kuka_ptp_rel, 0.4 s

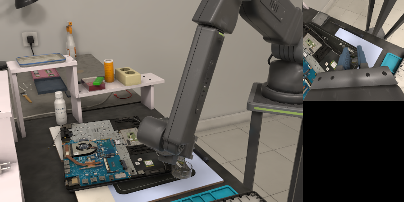R joints -63 55 102 -17 76 -8, 225 223 83, -9 -81 -58, -99 11 0, 21. Camera 42 901 477, 34 -87 -36, -93 -36 0

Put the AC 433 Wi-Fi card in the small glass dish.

PTP_REL {A1 -0.15, A2 3.62, A3 -1.67, A4 -0.05, A5 -1.37, A6 0.65}
GRIP(0.0)
